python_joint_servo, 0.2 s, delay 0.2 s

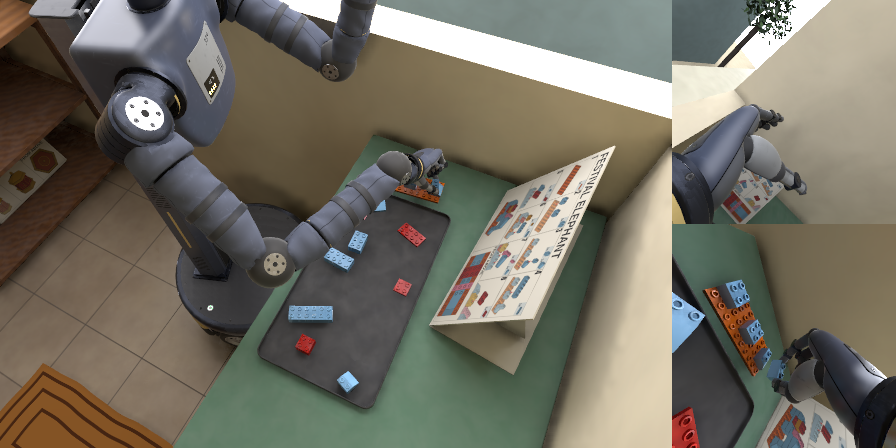R joints 48 26 -61 88 53 -46 -50, 612 -24 858, 57 -2 -82, 3 100 0, 14, tips 15 27 124, 17 66 125, 6 45 63, -10 43 56, -22 42 51. L joints 58 -11 -2 109 25 -83 83, 600 9 1360, 30 -95 -1, -95 -30 5, 96, tips 15 12 123, 21 -106 124, 4 -106 125, -13 -107 122, -28 -104 102. Torso joints 707. Camera 520 -726 1785, -12 51 -85, 99 14 -5
right.servo_j([0.838, 0.455, -1.058, 1.542, 0.932, -0.811, -0.870])
right.gripper.move(0.014)
right.move_thumb(0.015, 0.027, 0.124)
right.move_index(0.017, 0.066, 0.125)
right.move_middle(0.006, 0.045, 0.063)
right.move_ring(-0.010, 0.043, 0.056)
right.move_little(-0.022, 0.042, 0.051)
left.servo_j([1.014, -0.197, -0.042, 1.906, 0.432, -1.444, 1.454])
left.gripper.move(0.096)
left.move_thumb(0.015, 0.012, 0.123)
left.move_index(0.021, -0.106, 0.124)
left.move_middle(0.004, -0.106, 0.125)
left.move_ring(-0.013, -0.107, 0.122)
left.move_little(-0.028, -0.104, 0.102)
torso.move(0.707)

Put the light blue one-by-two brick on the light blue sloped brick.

right.servo_j([0.773, 0.354, -1.034, 1.567, 0.573, -0.889, -0.527])
right.gripper.move(0.000)
right.move_thumb(0.021, 0.058, 0.112)
right.move_index(0.020, 0.036, 0.112)
right.move_middle(0.006, 0.044, 0.063)
right.move_ring(-0.010, 0.042, 0.056)
right.move_little(-0.021, 0.041, 0.051)
left.servo_j([1.014, -0.197, -0.043, 1.905, 0.431, -1.443, 1.454])
